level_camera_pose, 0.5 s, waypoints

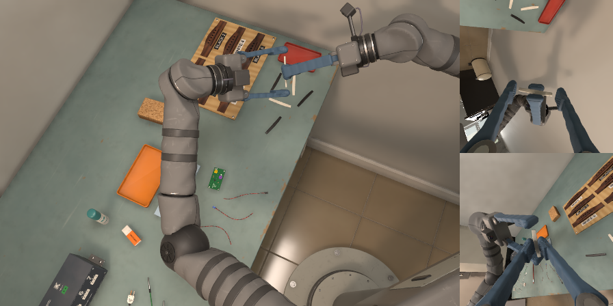R 77 787 506, -93 37 -4, 28 77 57, 7. L 57 786 504, 82 44 35, -4 -58 81, 82. Camera 1071, -7 93 36, 100 8 0
R519697376407537496528577557007 L514696376582544535496442581082

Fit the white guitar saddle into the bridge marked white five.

R519696376425564517563561547007 L515696375554567551496441581082
